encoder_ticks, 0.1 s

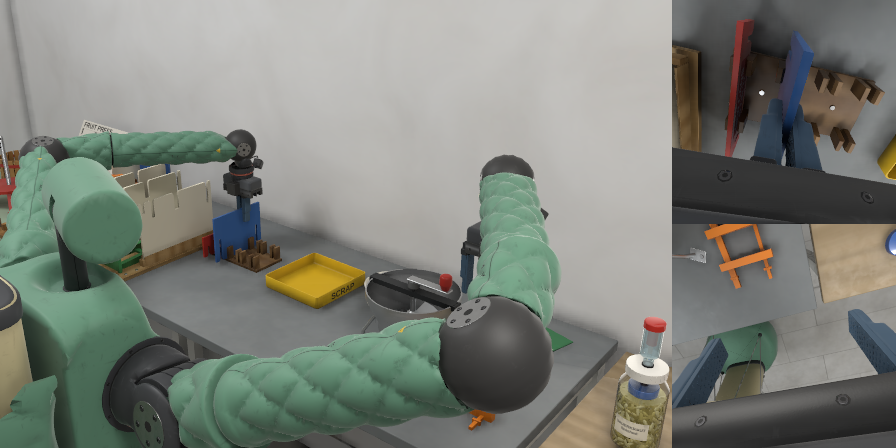R joints -7 119 22 116 -58 89 -147, 579 -461 1117, 0 0 -100, 0 -100 0, 110. L joints 117 59 -118 90 -77 86 29, 822 497 930, 0 0 -100, 4 -100 0, 6. Torso joints 497. Base. Camera -448 -1043 1736, 67 63 -39, 68 -73 -1
1974,3400,2302,3369,1387,3064,380,110,3378,2719,710,3066,1173,3023,2381,6,497,0,0,2048

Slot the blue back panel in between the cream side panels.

1974,3400,2302,3369,1387,3064,380,110,3384,2718,714,3065,1174,3034,2381,0,497,0,0,2048
